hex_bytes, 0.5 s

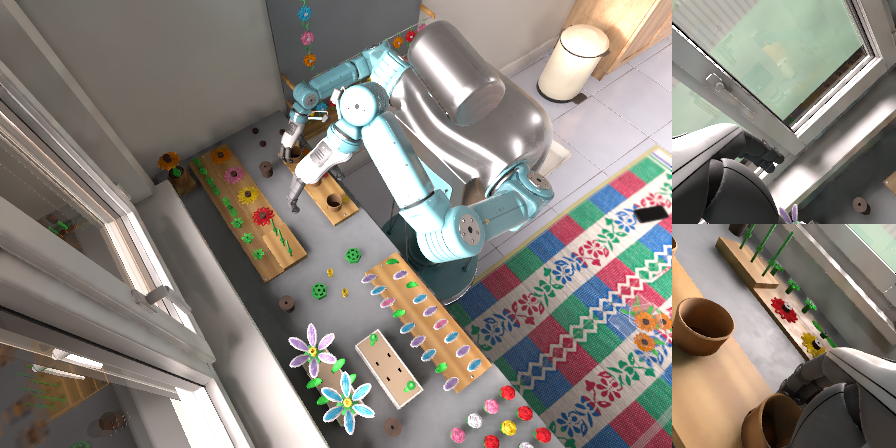R -189 1206 926, 0 100 0, -65 0 -76, 47, tips 15 15 125, 24 76 125, 7 77 125. L -63 725 463, 0 100 0, 82 0 57, 96, tips 15 12 123, 21 -106 124, 4 -106 125. Base. Camera 1248, -3 88 47, 100 3 0

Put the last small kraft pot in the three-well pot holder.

7FF8037A38008008005B980274880E80B89880980189B80A800800800800800800000800800800800800800800800800800800800
